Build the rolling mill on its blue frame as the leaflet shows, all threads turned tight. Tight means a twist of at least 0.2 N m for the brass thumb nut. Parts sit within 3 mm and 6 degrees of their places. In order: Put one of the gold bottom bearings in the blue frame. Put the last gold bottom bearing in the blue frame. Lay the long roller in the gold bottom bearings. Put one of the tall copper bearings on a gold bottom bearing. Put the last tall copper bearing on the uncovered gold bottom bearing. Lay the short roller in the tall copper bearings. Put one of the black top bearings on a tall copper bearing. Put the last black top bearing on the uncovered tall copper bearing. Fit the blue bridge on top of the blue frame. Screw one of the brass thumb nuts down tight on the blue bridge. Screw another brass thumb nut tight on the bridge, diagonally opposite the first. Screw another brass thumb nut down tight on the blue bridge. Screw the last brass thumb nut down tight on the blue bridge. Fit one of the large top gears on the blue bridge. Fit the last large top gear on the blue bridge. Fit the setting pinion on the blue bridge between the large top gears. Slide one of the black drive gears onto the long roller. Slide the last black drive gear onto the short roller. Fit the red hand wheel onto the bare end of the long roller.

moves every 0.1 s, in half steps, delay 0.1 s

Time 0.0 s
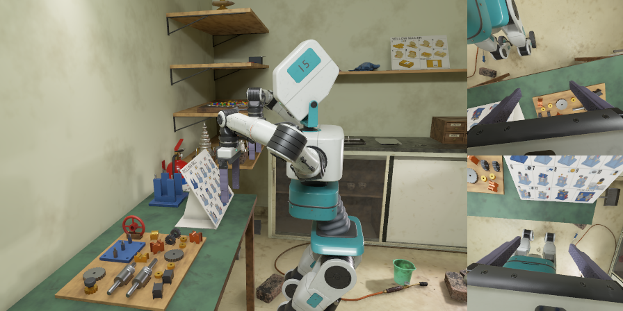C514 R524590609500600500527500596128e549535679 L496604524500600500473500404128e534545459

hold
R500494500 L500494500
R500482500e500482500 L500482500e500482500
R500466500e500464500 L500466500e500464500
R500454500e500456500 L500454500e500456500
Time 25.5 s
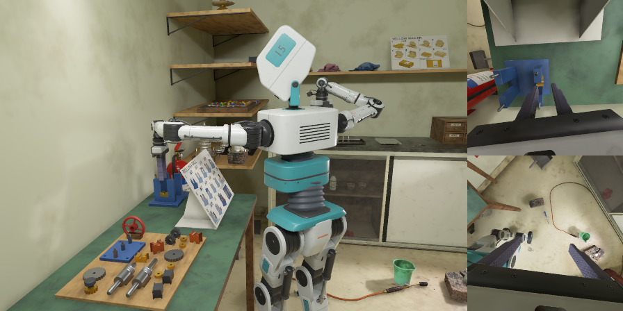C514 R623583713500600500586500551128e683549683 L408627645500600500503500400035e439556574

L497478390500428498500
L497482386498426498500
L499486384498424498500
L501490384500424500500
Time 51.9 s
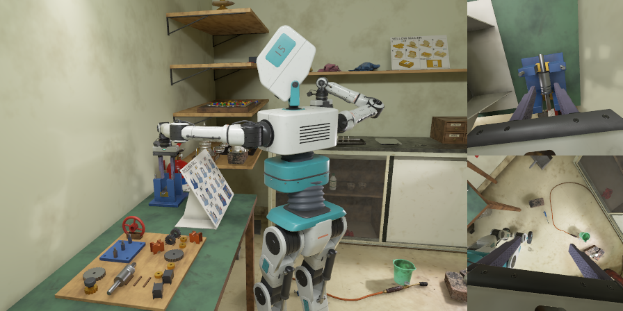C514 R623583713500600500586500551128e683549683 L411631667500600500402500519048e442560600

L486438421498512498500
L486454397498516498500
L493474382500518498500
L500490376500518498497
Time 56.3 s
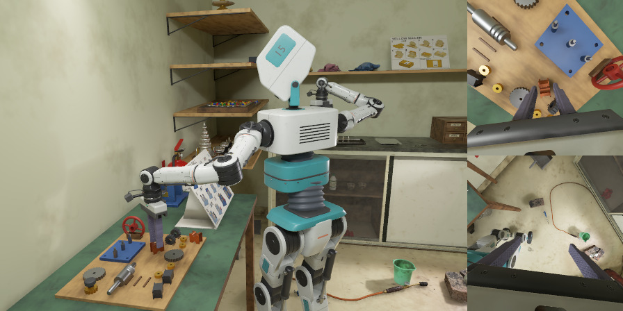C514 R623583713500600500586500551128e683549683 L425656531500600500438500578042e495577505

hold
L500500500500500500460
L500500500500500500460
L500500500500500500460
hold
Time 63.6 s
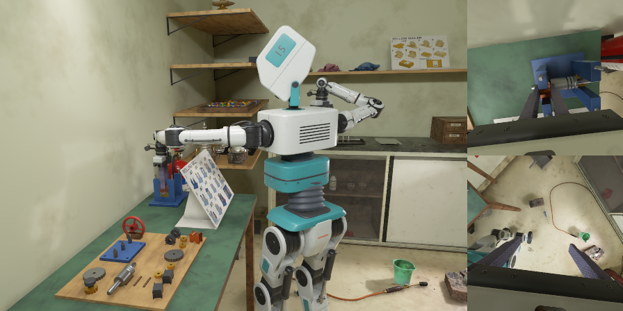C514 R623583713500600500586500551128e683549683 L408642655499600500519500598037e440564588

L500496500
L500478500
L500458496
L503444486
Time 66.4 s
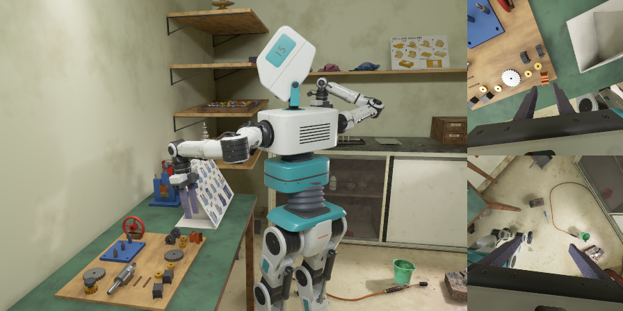C514 R623583713500600500586500551128e683549683 L459639549516598493543500590041e501558502

L502550500
L502530500
L500514500
L500504500
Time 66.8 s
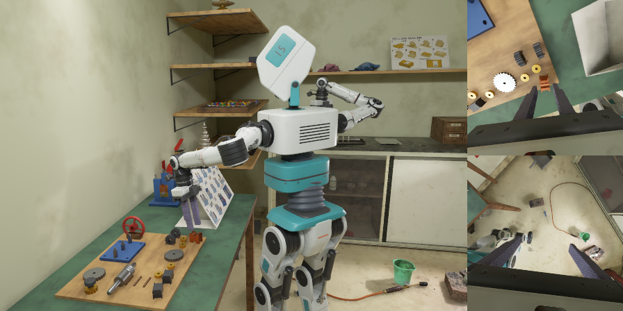C514 R623583713500600500586500551128e683549683 L459647549516598493543500590041e499560502

hold
hold
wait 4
L504518496500502500500
L506538494e490490503
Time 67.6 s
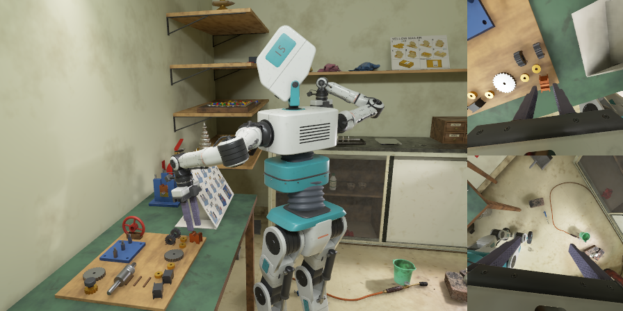C514 R623583713500600500586500551128e683549683 L459647548516599493543500590041e499560502

L506542496e482482505
L506534498e482476505
L502518500e486484505
hold
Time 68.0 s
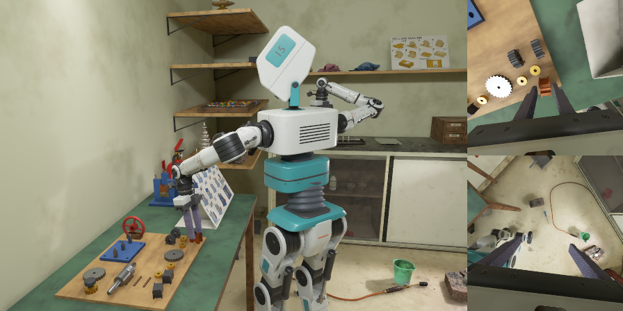C514 R623583713500600500586500551128e683549683 L461656548516598493544500590041e496556503

L500500500
L500500498500500500460
hold
hold
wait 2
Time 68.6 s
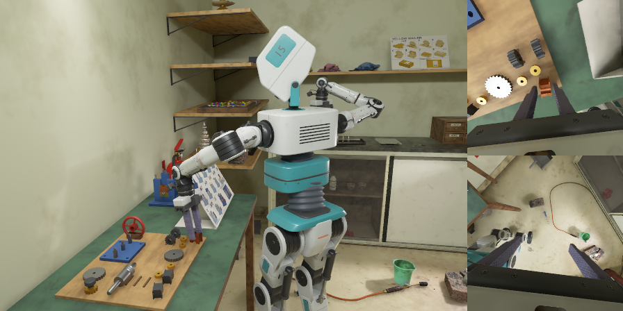C514 R623583713500600500586500551128e683549683 L461656547516598493544500590039e496556503

hold
hold
hold
L500480500
L500456502
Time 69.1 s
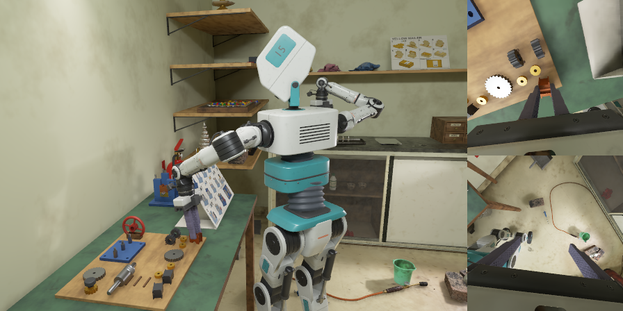C514 R623583713500600500586500551128e683549683 L461655547516598493544500590027e496556503

L496438502500502500500e518486497
L484430505500508500500e508490499
L459436511500524500500e477492508
L433446517500538500500e447496516
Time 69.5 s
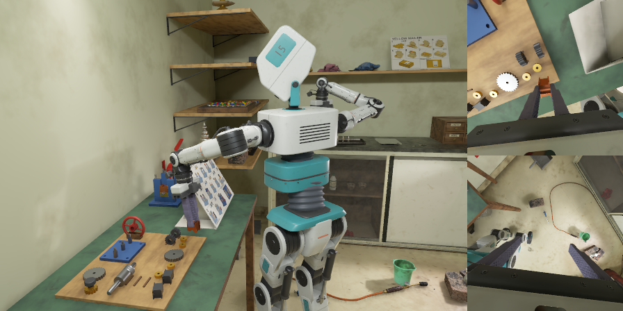C514 R623583713500600500586500551128e683549683 L456640549515599492552500586027e497552503

L414448523500548500500e426502526
L402446526500554500500e418506533
L400444532500558500500e421506536
L407448542500560500500e419508545
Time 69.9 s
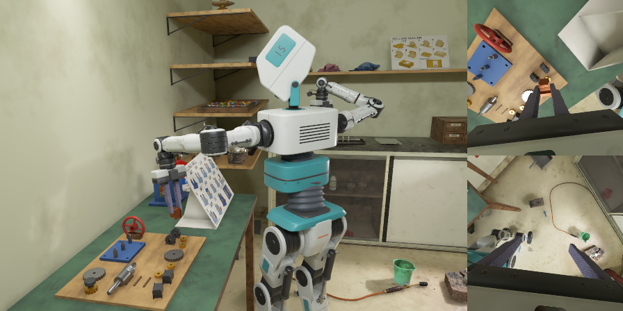C514 R623583713500600500586500551128e683549683 L436628554511598486581499558027e480553510

L416454555500560500500e422514548
L425460564502560500500
L436468579502560500500
L447476592500560502500
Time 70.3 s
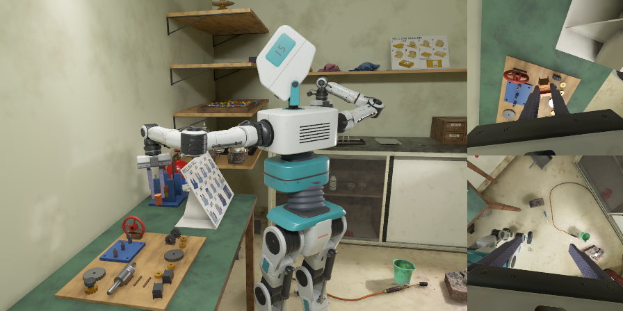C514 R623583713500600500586500551128e683549683 L419619569505599484599498516027e463556522

L458482604500558502500
L469488611500558502500
L473492615502558502500
L475492616502556502500
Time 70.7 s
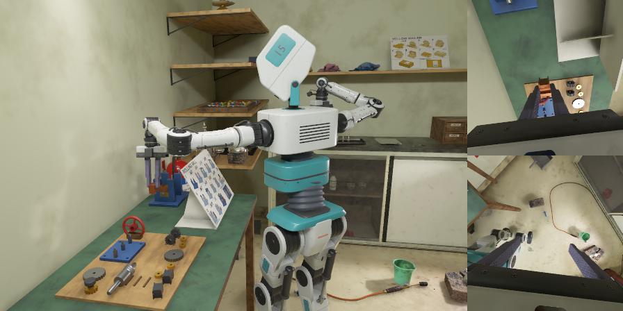C514 R623583713500600500586500551128e683549683 L411616593496599483596499471027e449560539

L479492618502556500500
L483492620502558500500
L490492621502558502500
L496492621502556502500
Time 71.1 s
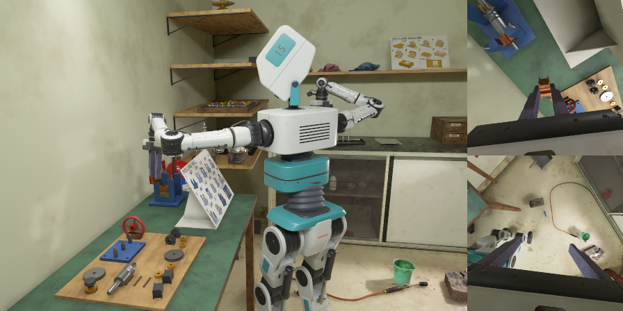C514 R623583713500600500586500551128e683549683 L407615619490599487574499433027e441564560

L500492620500556502500e485502591
L504492620500558502500e491496593
L510492620500558502500e497494593
L515494619500558500500
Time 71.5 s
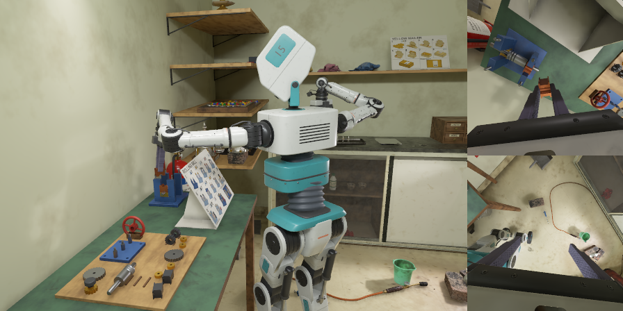C514 R623583713500600500586500551128e683549683 L407614643485599492543499410027e439564576

L515492619502558502500
L517492619502556502500
L519494613502552502500
L516496599502548502500
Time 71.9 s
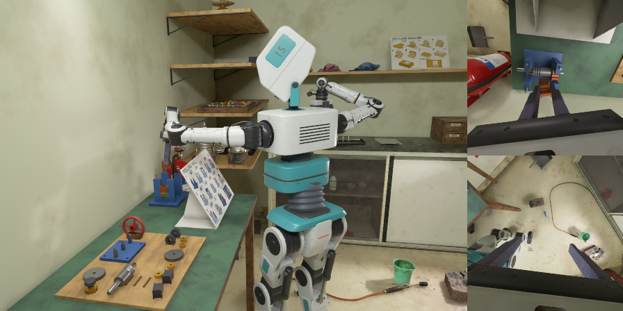C514 R623583713500600500586500551128e683549683 L412613672483599500497499400027e443562602

L509508563502532502500
L504520528500514500500
L500520506
L500514500
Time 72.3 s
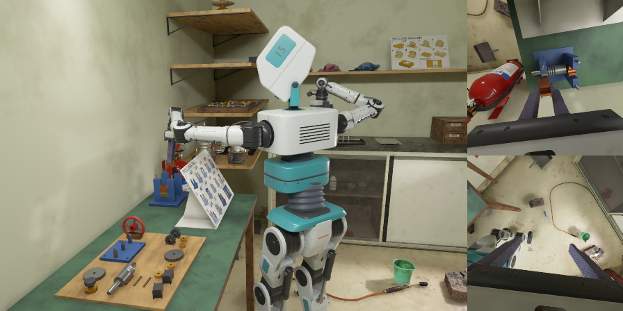C514 R623583713500600500586500551128e683549683 L413616681483598502481499402027e445563609

hold
hold
hold
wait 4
L498512498502500500500
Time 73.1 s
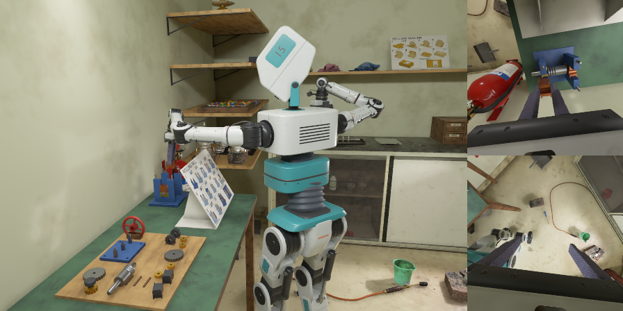C514 R623583713500600500586500551128e683549683 L413617681483598502481499402027e445563608

L498528498
L498532498
L498526498
L500518500
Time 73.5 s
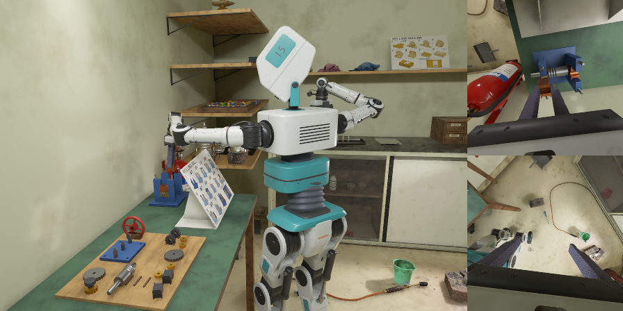C514 R623583713500600500586500551128e683549683 L413622681483598503481500402027e445566607

L500514500
L500520500
L500532500
L500548500
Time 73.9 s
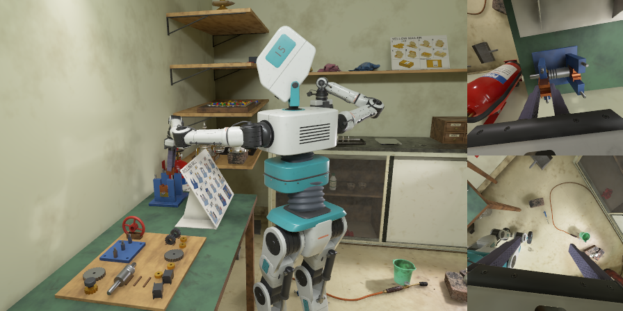C514 R623583713500600500586500551128e683549683 L412627681483598503481500402027e445568607

L500558498
L500550500
L500536500
L500522500
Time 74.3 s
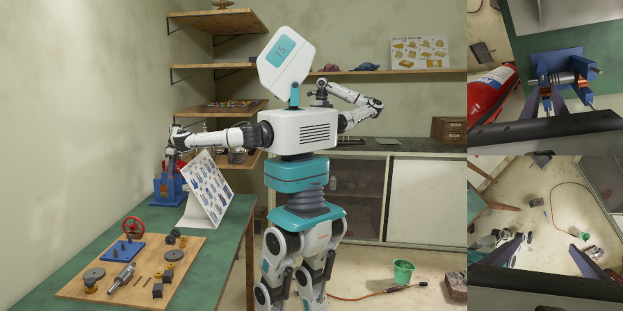C514 R623583713500600500586500551128e683549683 L412639681483598503482500402027e445573607

L500514500
hold
hold
hold
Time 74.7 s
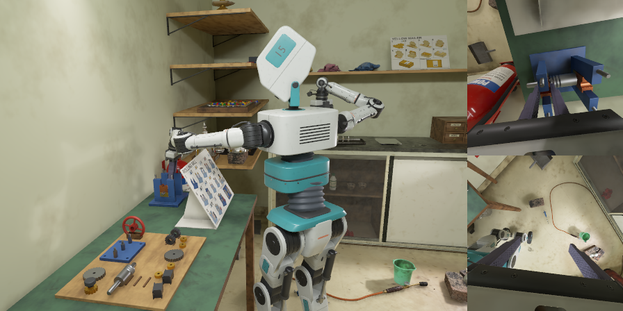C514 R623583713500600500586500551128e683549683 L412641681483598504482500402027e445574607

L500500500500500500500
hold
hold
hold
L500498500
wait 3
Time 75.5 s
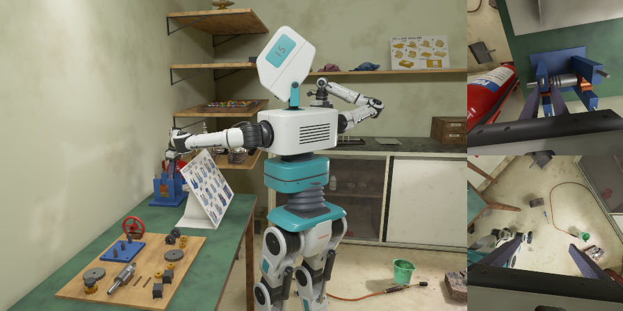C514 R623583713500600500586500551128e683549683 L412641681483598504481500402027e445574606

L500500500500500500510
L500500500500500500508
hold
hold
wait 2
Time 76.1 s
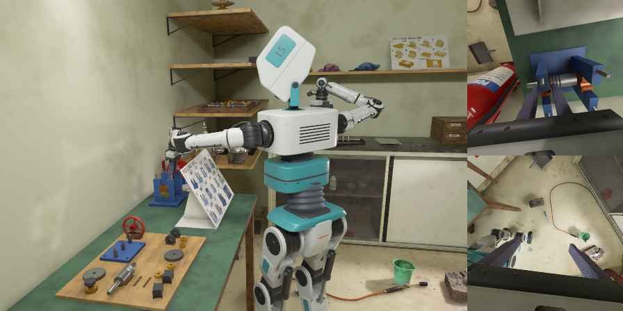C514 R623583713500600500586500551128e683549683 L412641681483598504482500402035e445574607

L500496500
L500478500
L500456500
L500430498
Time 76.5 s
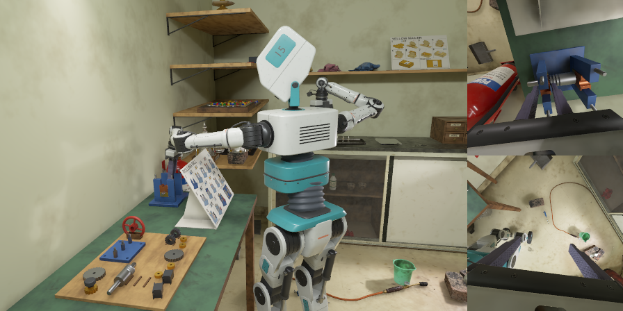C514 R623583713500600500586500551128e683549683 L412636681483598504481500402035e445572606

L499416490500498500500
L498430470500492500500
L496456444498486498503
L491478412500480496500
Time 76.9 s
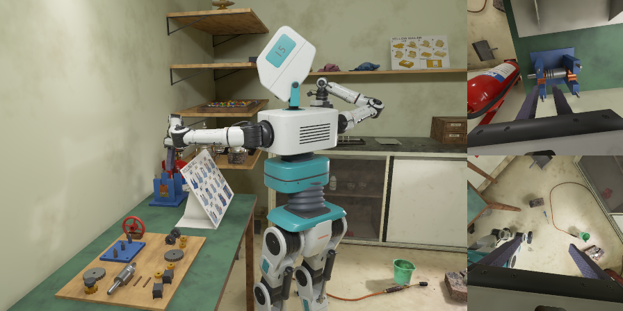C514 R623583713500600500586500551128e683549683 L412621674483598503487500401035e442566601

L491492390500476496500
L490500378500474496500
L492500376500472496500
L492500376500472494500
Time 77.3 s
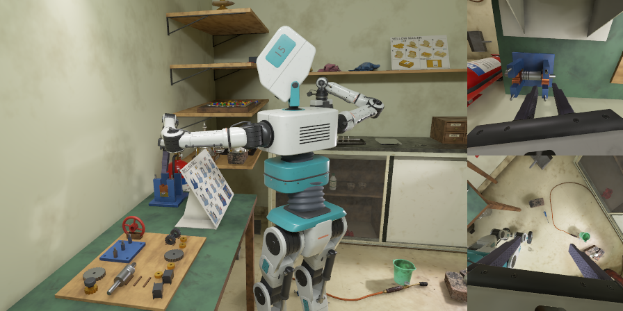C514 R623583713500600500586500551128e683549683 L410620649485599500507501400038e439566577

L492500376500472494500
L494504376500472496500
L494504376500472496504
L496504376500472496500
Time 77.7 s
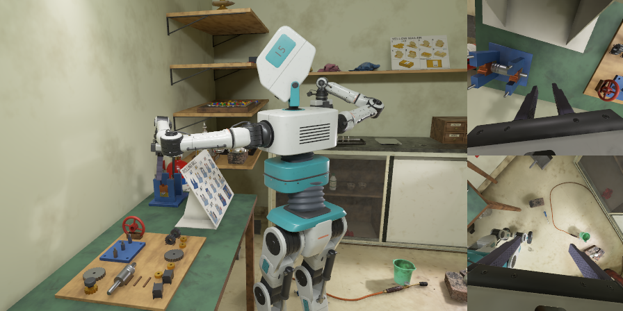C514 R623583713500600500586500551128e683549683 L408621621488599498528501404038e443564553

L498506376500472496505
L500510378500472496500
L500512378500472496503
L500512378502472496500e556482423
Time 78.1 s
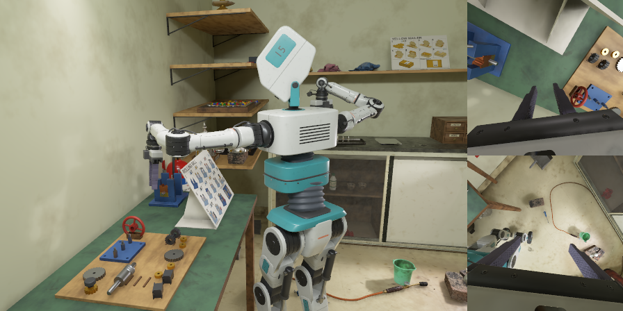C514 R623583713500600500586500551128e683549683 L408622594491599496548501412044e454558532

L502512377502472496500
L504514379502472496500
L504514379500472496500
L502516379500472496500
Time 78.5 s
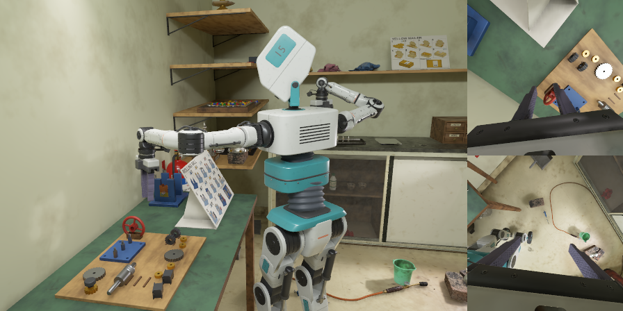C514 R623583713500600500586500551128e683549683 L409625570494600496564501423044e464555521

L502518377502474498503e557494459
L502520379502474498500e551500466
L500522380502472498505e542498475
L500524380500472498500e538500479
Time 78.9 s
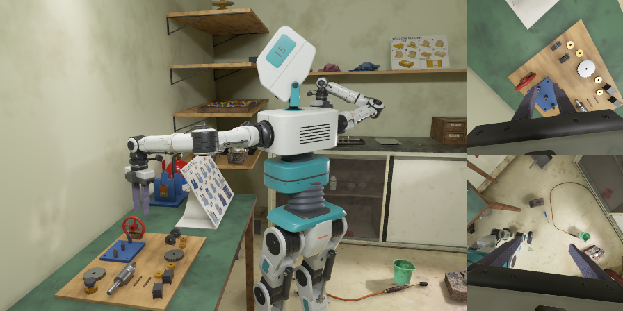C514 R623583713500600500586500551128e683549683 L409630540497600497580501440044e479553511

L501526382500472498506e531506484
L501528382502472498500e521512488
L499530382502472500500
L499530382500472500500
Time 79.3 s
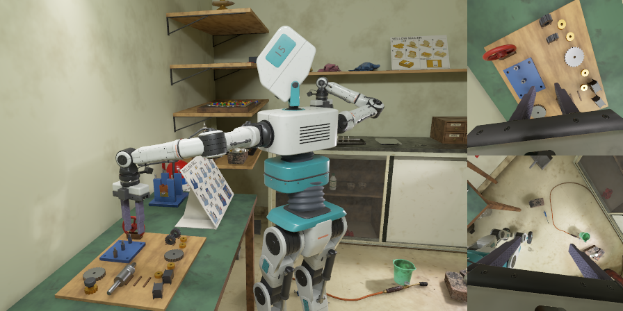C514 R623583713500600500586500551128e683549683 L410636513499600499591500459050e484555508

L499530384500474500500
L497528390500474500500
L498528404500476500503
L499532440500486500500
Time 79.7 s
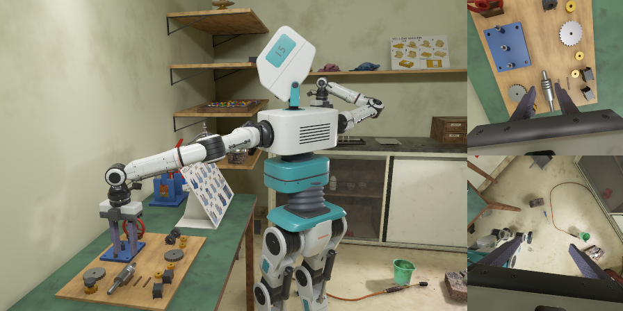C514 R623583713500600500586500551128e683549683 L410643489500600500597500478050e480560509

Re500500500 L498532474e487528507
L498524494498498500500
L500514498
hold
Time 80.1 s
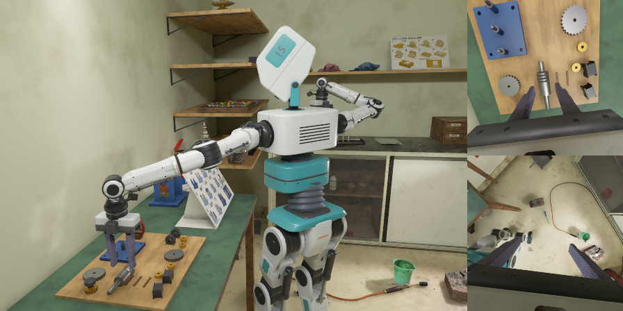C514 R623583713500600500586500551128e683549683 L409649485500600500598500480053e478564510

hold
hold
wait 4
L498512500500502500500
L496526500
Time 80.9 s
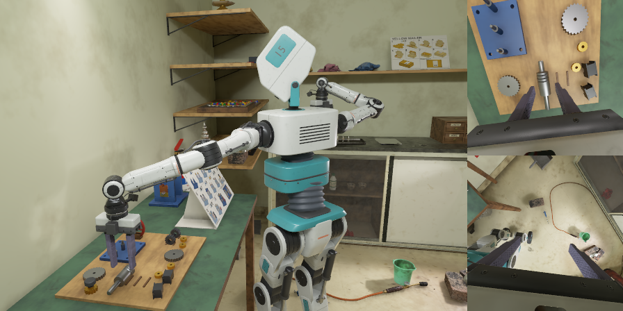C514 R623583713500600500586500551128e683549683 L409649486500600500598500480053e478564510

L494538502
L496544500
L498536500
L500524500
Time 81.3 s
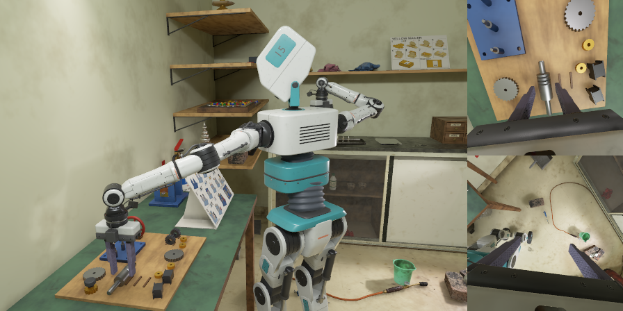C514 R623583713500600500586500551128e683549683 L408656486500600500598500480053e476568512

L500512500
hold
hold
L500500500500500500460
L502500500500500500460
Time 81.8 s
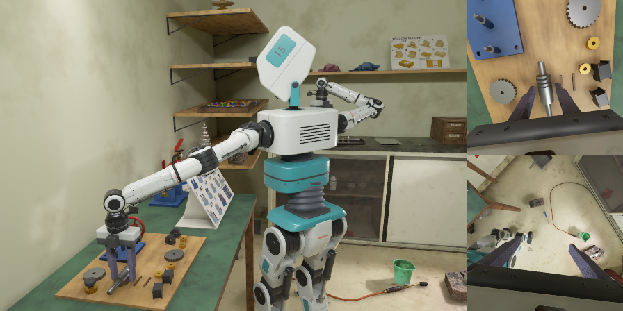C514 R623583713500600500586500551128e683549683 L408660486500600500598500480053e475570513

L500500500500500500460
L500500500500500500462
hold
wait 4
L500478500
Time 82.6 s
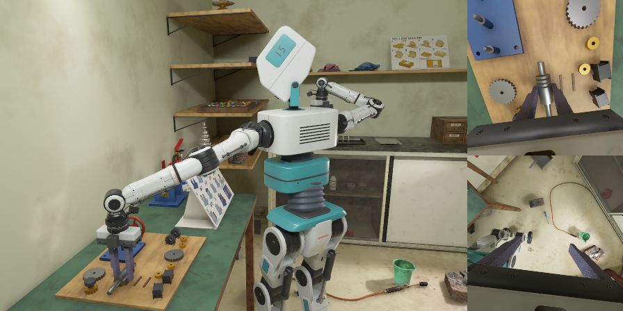C514 R623583713500600500586500551128e683549683 L409660486500600500598500480035e475570513

L500458504
L501450534
L501448568e527464482
Re500500500 L502450596e525466486
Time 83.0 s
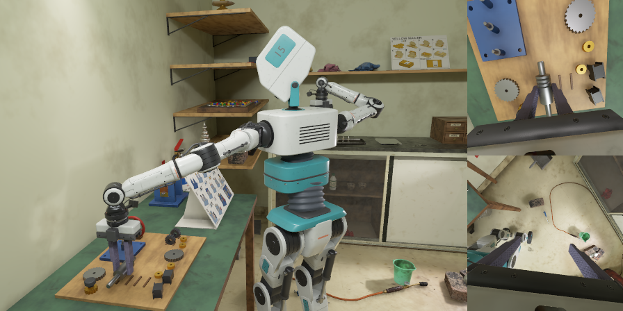C514 R623583713500600500586500551128e683549683 L409652491500600500598500480035e479563510

L503452608e517470491
L503454616
L503454616
L503456616
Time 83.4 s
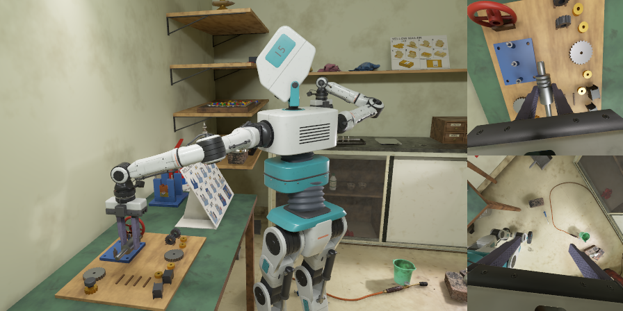C514 R623583713500600500586500551128e683549683 L409642515500600499598500480035e482556509

L501456616e485490509
L501458618e475498514
L501460618502498500500
L501462618
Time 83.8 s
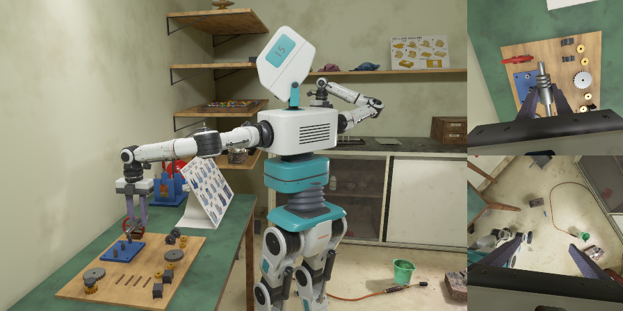C514 R623583713500600500586500551128e683549683 L409634537500600499598500480035e478555511

L501464618
L503466618e449512536
L501468618
L500468620
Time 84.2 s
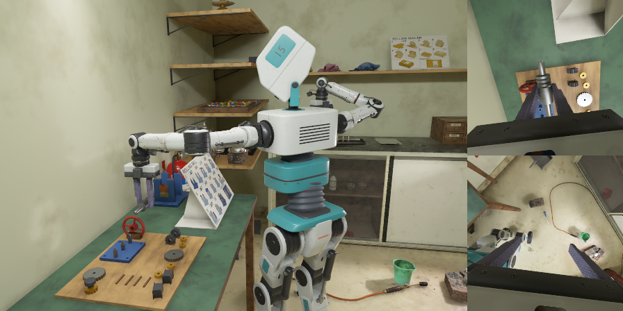C514 R623583713500600500586500551128e683549683 L410626567500600500598500480035e465556520

L502470620
L502472620
L501474618
L502476620
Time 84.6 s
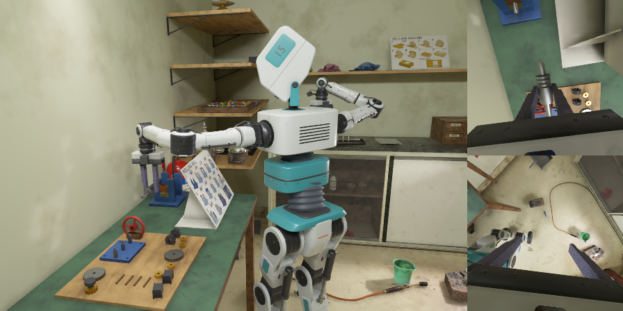C514 R623583713500600500586500551128e683549683 L410621593501600500598499480035e452559535

L502478622
L502482622
L502484620
L504486620502498502500e470508607
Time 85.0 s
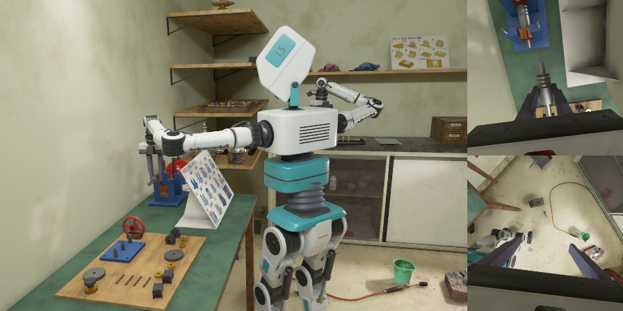C514 R623583713500600500586500551128e683549683 L410617620501600500598499480035e442564557

L504488622e481504610
L504490622e489500613
L504492620e499496614
L501492616
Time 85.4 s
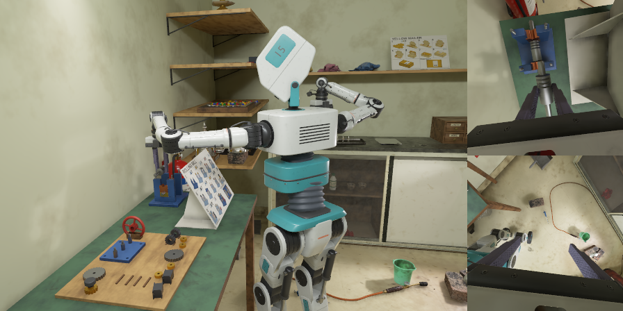C514 R623583713500600500586500551128e683549683 L411616647501600500598499481035e439564583

L502494604
L501508568
L501518532
L497518508
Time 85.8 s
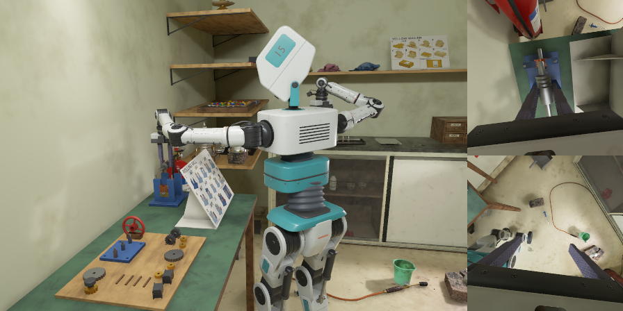C514 R623583713500600500586500551128e683549683 L411617666500600500598500481035e442564599

L498508502
L500500498
L502496498
hold
